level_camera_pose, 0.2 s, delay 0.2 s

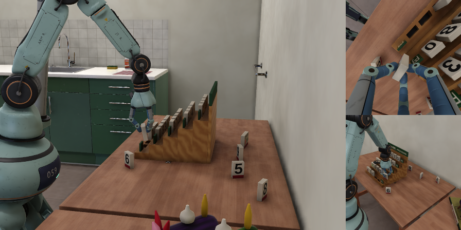R -103 382 1346, 7 100 5, 99 -8 7, 17, tips 0 -22 147, 11 7 145, -12 7 146. Base. Camera 1333, 0 24 97, 100 0 0
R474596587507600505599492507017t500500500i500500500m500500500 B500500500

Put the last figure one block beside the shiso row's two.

R474598611510599508599491489002t500505498i498497498m504495498
